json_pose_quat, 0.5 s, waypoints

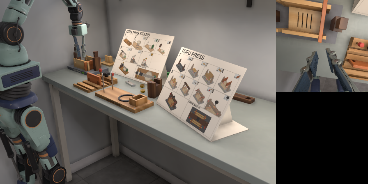R 518 58 145, 1 -1 -100, 25 -97 1, 26. Base. Camera -751 -1356 612, 74 57 -37, 59 -80 -5
{"arm": {"position": [0.518, 0.058, 0.145], "rotation": [0.005, 0.992, 0.125, 0.004], "gripper": 0.026}, "base": [0.000, 0.000, 0.000]}

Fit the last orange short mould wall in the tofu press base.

{"arm": {"position": [0.424, 0.026, 0.144], "rotation": [-0.001, 0.912, 0.411, 0.000]}}
